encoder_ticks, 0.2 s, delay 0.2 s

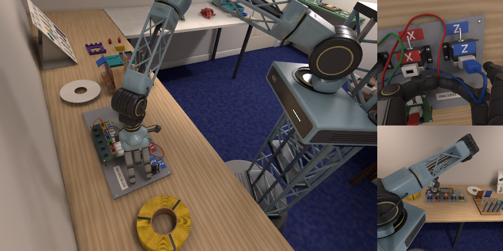R joints 28 72 49 103 106 -46 135, 692 101 50, -2 4 -100, -27 96 4, 0, tips 0 -14 157, 30 95 176, 0 5 160, -30 100 175. Torso joints 665. Base. Camera 601 589 762, -14 -68 -72, -99 7 12
2368,2868,2605,3217,3249,1527,3587,0,0,-14,157,30,95,176,0,5,160,-30,100,175,665,0,0,2048

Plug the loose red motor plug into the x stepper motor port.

2390,2835,2637,3245,3276,1503,3519,0,0,-10,156,30,95,176,0,-2,156,-30,100,175,665,0,0,2048
